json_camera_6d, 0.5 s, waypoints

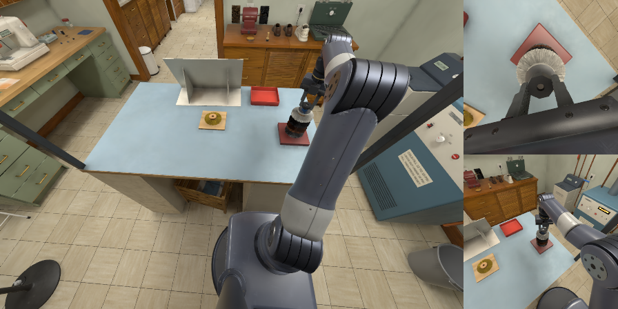R 333 -220 685, 0 56 83, 82 48 -31, 38. Base. Head 4 56. Camera 1492, 0 -56 -83
{"arm": {"position": [0.333, -0.220, 0.685], "rotation": [0.570, -0.681, 0.459, 0.821, 0.476, -0.314], "gripper": 0.038}, "base": [0.000, 0.000, 0.000], "head": [0.068, 0.978]}

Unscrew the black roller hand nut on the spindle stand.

{"arm": {"position": [0.335, -0.220, 0.685], "rotation": [0.573, -0.679, 0.458, 0.820, 0.478, -0.316], "gripper": 0.053}, "base": [0.000, 0.000, 0.000], "head": [0.055, 0.961]}
